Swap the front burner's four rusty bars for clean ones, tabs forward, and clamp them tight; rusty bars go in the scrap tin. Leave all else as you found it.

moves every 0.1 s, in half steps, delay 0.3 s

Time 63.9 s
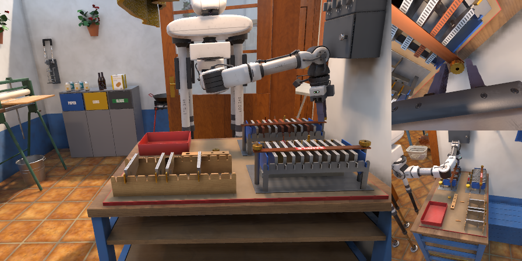C516 R616565487517599499564490576035e518524495

R500500500520626499500e496488502
R500500500520626497500
R498500500520626497500e498494500
R500500500522628497500e500492500
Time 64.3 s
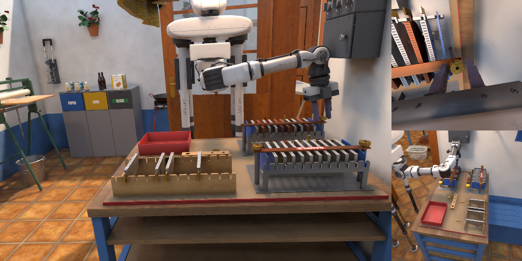C516 R616565487516599499599484499035e518523495

R500500500522628499500
R500500500522626499500e498486502
R500500500520626499500
R500500500520626499500e498486502
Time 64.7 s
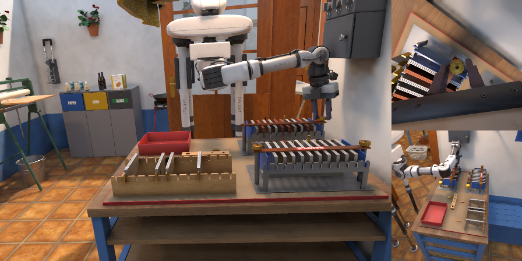C516 R616565487517599499561489421035e517521495

R500500500520626497500
R500500500522626497500e498486502
R500500500522626499500
R500500500522626499500e502484502
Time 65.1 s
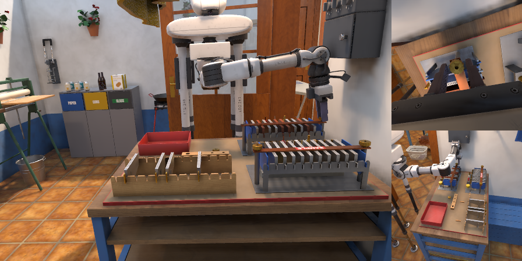C516 R616565487516599499478503402035e517519495

R500500500520626499500
R498500500520628497500e494480504
R500500500520628497500
R500500500520626499500e500482504
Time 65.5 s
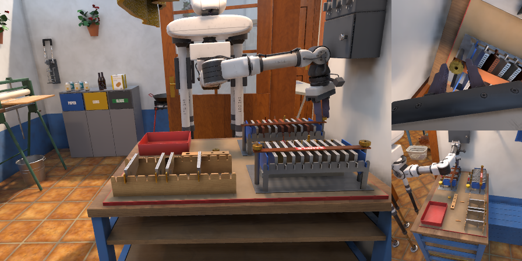C516 R616565487516599499412514455035e517516496

R500500502520618499465
R500500500514578499500e498484504
hold
R500500500500506500500
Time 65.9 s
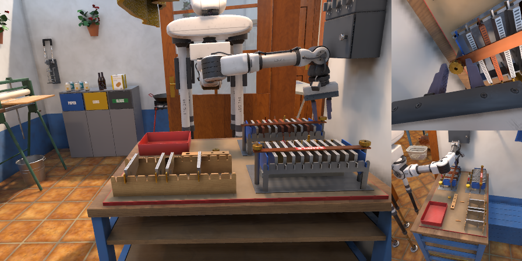C516 R616565487516599499410515541035e517513496

hold
R500500502
hold
hold
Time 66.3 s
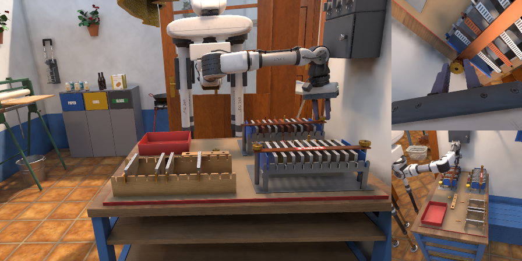C516 R616565487516599499423513562027e516511497

R500500502492450499500
R500500502484402501500
R500500502480374501500e498520496
R500500502478372499500
R500498502478370499500e494512498
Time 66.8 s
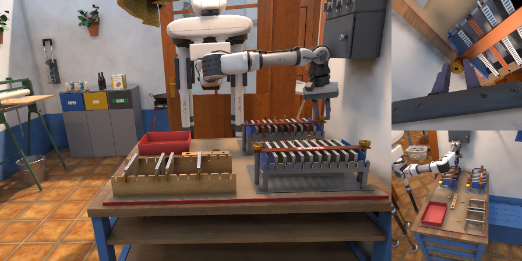C516 R616565487516599500412514545026e517512497

R498498502478370501500
R498498502480372501500e498514498
R498498502480372501500
R498498502480372501500e500514498
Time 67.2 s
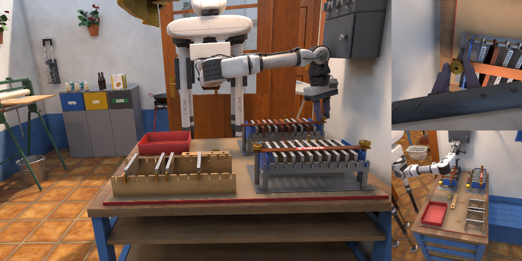C516 R616565487516599499410515460026e517515496

R498498502478370503500
R498498500480372503500e502510498
R498498500478372503500
R498498500476372500500e498502500
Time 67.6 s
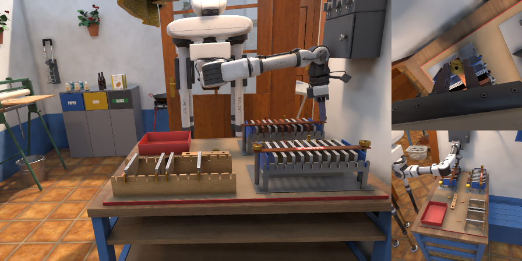C516 R616565487517599499473504404025e517518496

R498498500474370500500
R498496500474370498500
R498496500476372498500e494506500
R498496500476372498500
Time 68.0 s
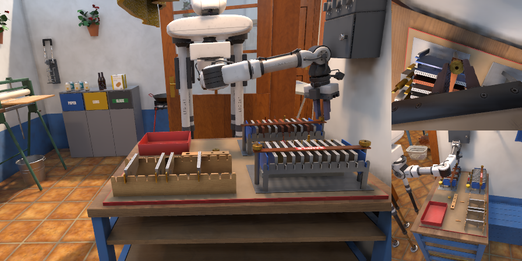C516 R616565487516599501557492418025e518521495

R498496500476372498500e494502500
R498498500478372501500
R500498500480372501500e498504500
R500498500480372501500
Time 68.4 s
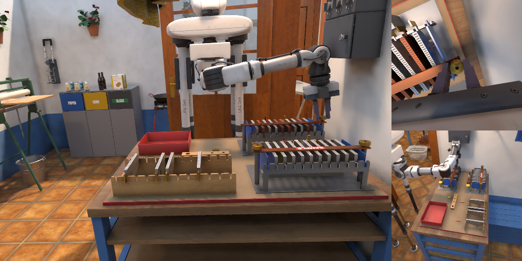C516 R616564487516599499598484494026e518522495

R500498500480382499500
R500498500486422499500
hold
hold
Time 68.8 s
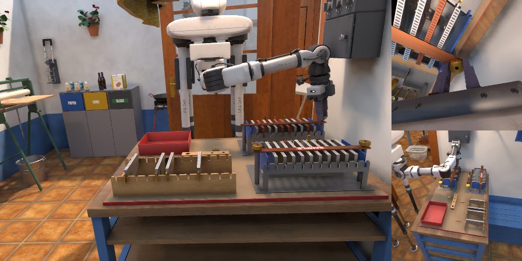C516 R616564487515599500566490574025e518523495

R500500500500500498500
Re498496500
hold
hold
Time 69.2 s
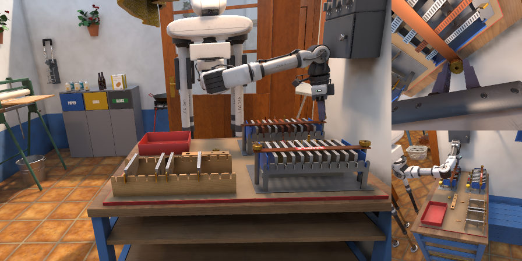C516 R616564487516599499547493588025e518525495

R490476501500504498500
R474454502502510500500
R435452506504530502500e444474504
R401472508508550502500e409482508
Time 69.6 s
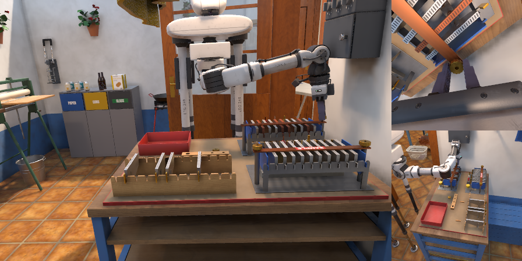C516 R616564487516599499547493588025e518524495

R377490510510566503500e385492515
R367498512512572505500e380498523
R363500513512574505500e382502531
R363500513512576505500e381498541
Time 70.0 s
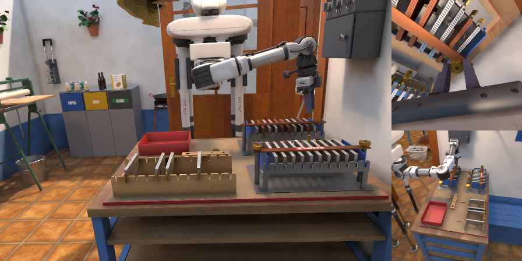C516 R601556488516599499567490573025e508520496

R363502513510576505500e383496551
R363502513510576505500e384496561
R363502513510576505500e385498571
R363500513510576505500e389496581
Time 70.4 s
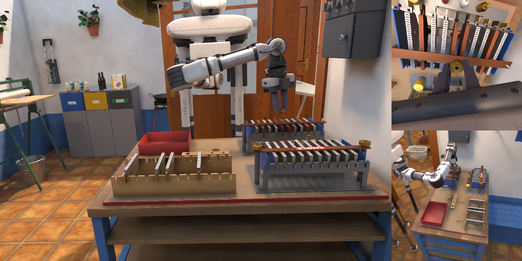C516 R575556491513599499595488530025e484520502

R363500513508576504500e396496590
R363500513508576506500e406496594
R363502513508576506500e409496605
R363502513506576506500e418466621
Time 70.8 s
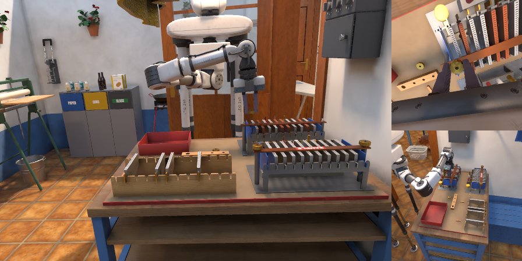C516 R547556494509600499597491478025e460520516

R367510514504578504500e430456630
R377524512504580504500e444474619
R409558508504578504500
R446590503504572506500
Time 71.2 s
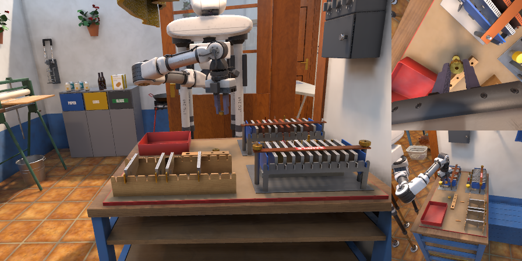C516 R520557497505600499573496431025e442518537

R478610501502564506500e489528513
R494612500500558504500e496534498
R500600502500546502500e498534494
R500584500500534502500e501534490
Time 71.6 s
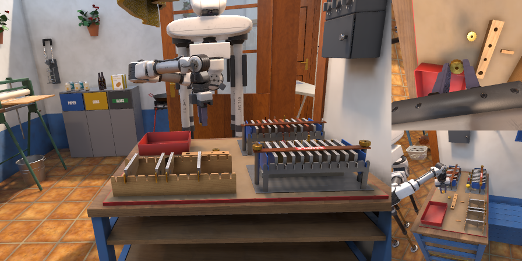C516 R504570498502600500528500404025e433517555

R500560500500520502500e498524496
R500540500e500516496
R500520500
R500506498
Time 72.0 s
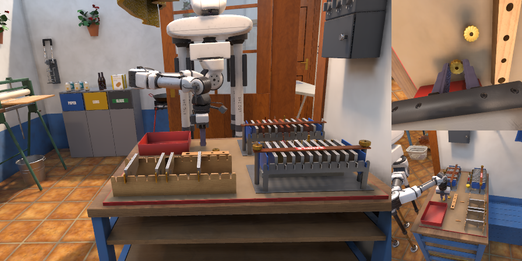C516 R504589498500600500498500400025e433524554

hold
hold
R500504498500500500517
hold
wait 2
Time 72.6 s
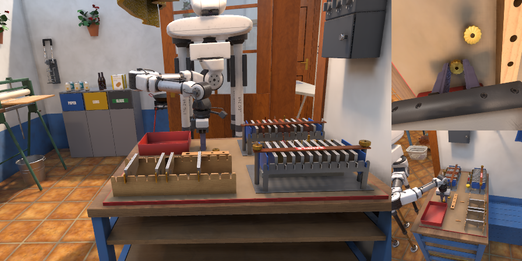C516 R504593498500600500497500400025e433525554

hold
hold
R500482502
R500452500
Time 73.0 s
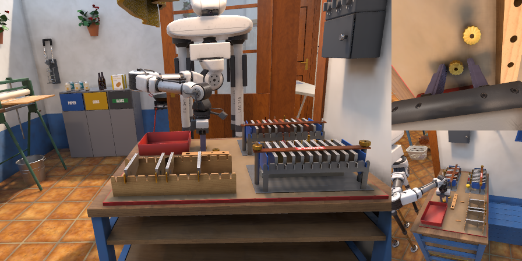C516 R504593498500600500497500400042e433526554

R500420500
R500396500e504450506
R504386500500500500494e506440506
R510382499e512436499
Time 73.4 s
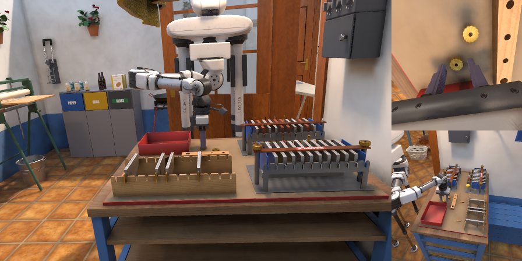C516 R504587498500600500497500400042e433524554

R538400496e522444473
R579432491e540452434
R617464485e560458402
R633486480e575466388
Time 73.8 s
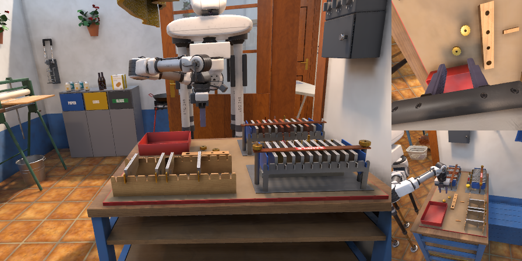C516 R505564498500600500497500400041e434513555

R637496481e587470389
R639500483e595474396
R639500483e604478402
R639500483498500498500e610500405
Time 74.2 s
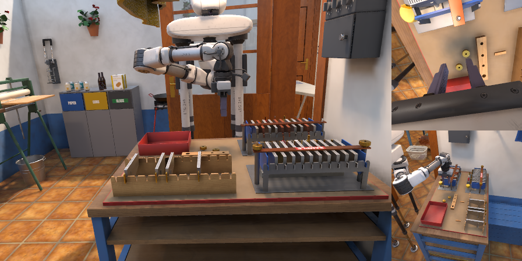C516 R528558495500600500497500400036e445504538

R637500483e614522409
R635500482e619520421
R621504484e610508441
R595510488e587502461
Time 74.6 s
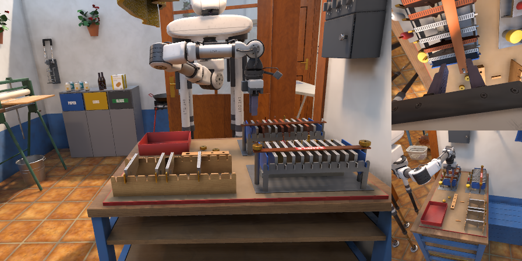C516 R556557491500600500497500400036e466500518

R559512492e554506477
R524508496e523504491
hold
hold
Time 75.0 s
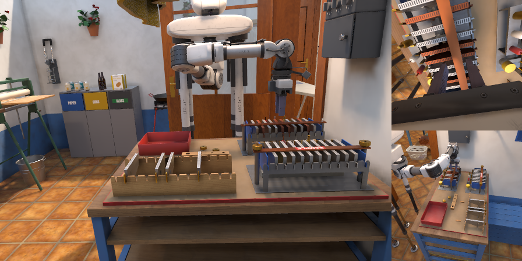C516 R578559489500600500497500400036e488503504

hold
R500518500
R500538500
R500544500
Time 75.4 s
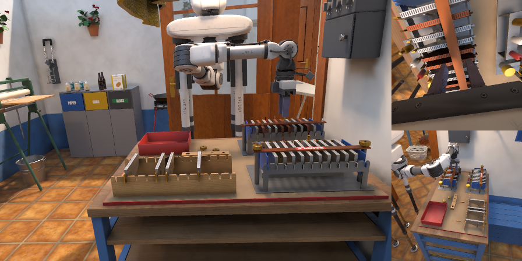C516 R579559488500600500497500400036e490503503

R500536500
R500520500
hold
hold
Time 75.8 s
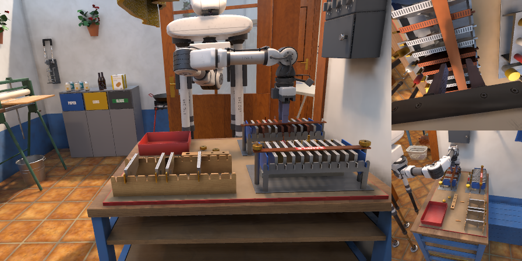C516 R579566488500600500497500400036e490506502

R500500500500500500464
hold
hold
hold
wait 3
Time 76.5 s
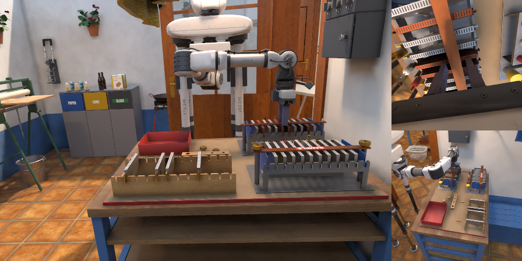C516 R579568488500600500497500400030e490508502

hold
R500488500
R498472500e500482506
R496454500e497472510
R486444497e491474511
R453452485e461482520
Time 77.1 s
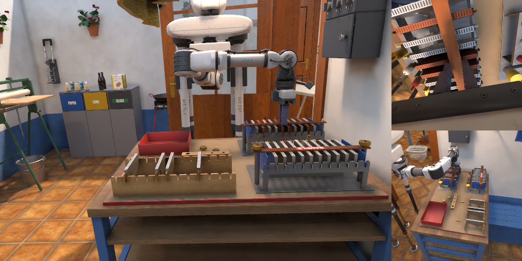C516 R579567488500600500497500400021e490507502

R414464473e428492532
R382484465e405504542
R372496462e403514548
R370502460e407516552
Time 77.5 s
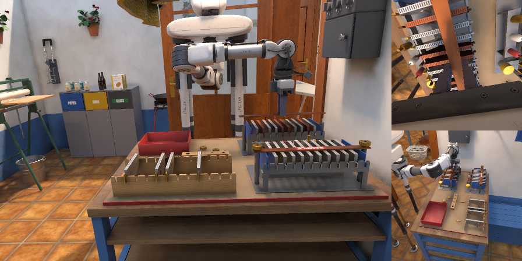C516 R576558487500600500497500400021e487503505

R370502460e414518555
R368502460e420518557
R368502460e430518556
R370502460e438518554
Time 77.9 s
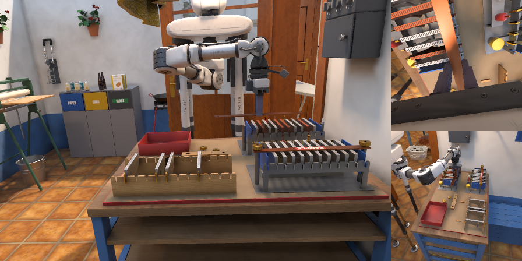C516 R551556480501600500497500400021e468505514

R370502460e447516553
R370502460e455514549
R370502460e461516544
R370506462e468516538
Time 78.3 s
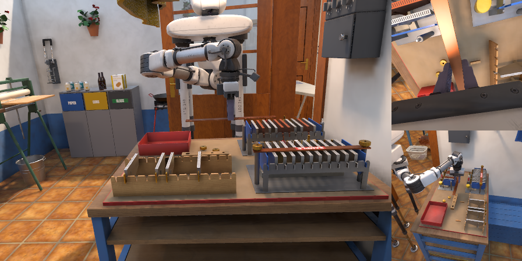C516 R525557472501600500497500400021e453509526

R376516462e474518530
R400546470e479528523
R427580477e483542513
R463604488e488552505
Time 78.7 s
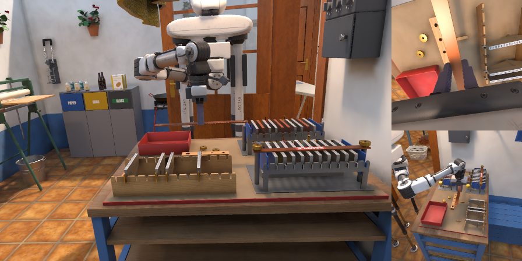C516 R498557464501600500497500400021e444512535

R486612495e492554501
R500602500500500500500e496550498
R502586500e498544498
R502562500e500528498
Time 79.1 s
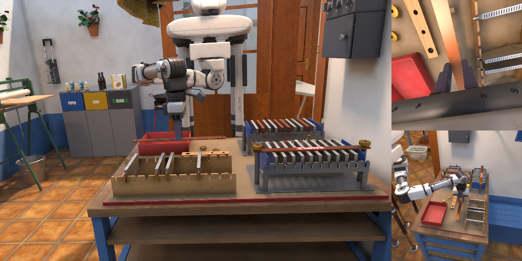C516 R482571459500600500497500400021e440520539

R502542500e500522498
R500518500e500512500
hold
hold
